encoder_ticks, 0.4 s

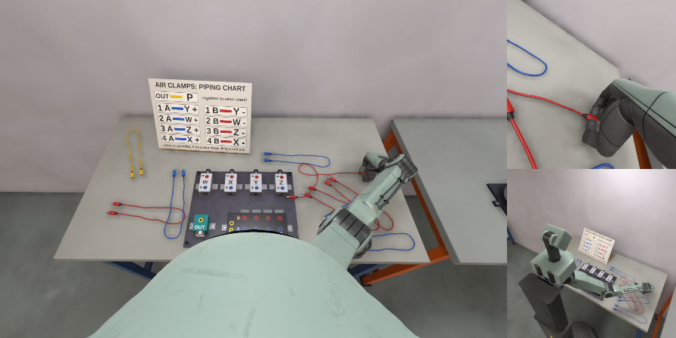R joints 47 40 47 23 -58 -42, 629 -474 -2, -1 0 -100, 97 -23 0, 0, tips 23 42 128, 25 68 130, 8 52 83, -13 48 74. Torso joints 713. Base. Head 0 56. Camera 101 0 822, 56 0 -83, 0 -100 0
2588,2506,2583,2314,1390,1574,0,23,42,128,25,68,130,8,52,83,-13,48,74,713,0,0,2048,2049,2685

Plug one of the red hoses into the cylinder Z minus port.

2588,2498,2648,2301,1338,1599,0,24,51,124,27,58,125,8,53,77,-13,50,69,713,0,0,2048,2049,2685
